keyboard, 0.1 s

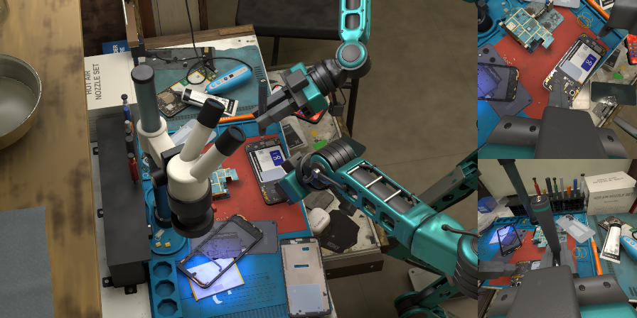R 18 1095 1004, -85 42 -31, -34 0 94, 15. L 58 1156 873, -37 85 38, 72 0 69, 0. Camera 1192, -2 77 63, 100 2 0

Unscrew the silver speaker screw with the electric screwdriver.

R> d1 f1 s1 x15 L> f3
